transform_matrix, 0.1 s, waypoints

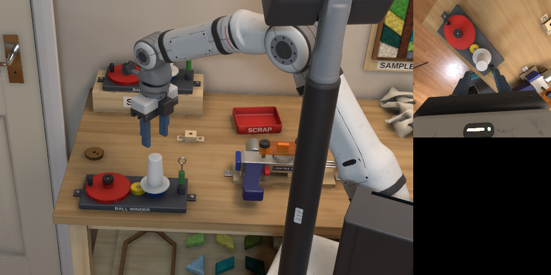R 208 575 185, 0 -1 -100, 96 -26 0, 50. Camera -975 -23 1111, 76 30 -57, 39 -92 4
matrix: 0.265 0.964 -0.004 0.208 0.964 -0.265 -0.007 0.575 -0.008 -0.002 -1.000 0.185; gripper: 0.050

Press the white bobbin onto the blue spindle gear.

matrix: 0.256 0.967 -0.008 0.208 0.967 -0.256 -0.007 0.575 -0.009 -0.006 -1.000 0.204; gripper: 0.090
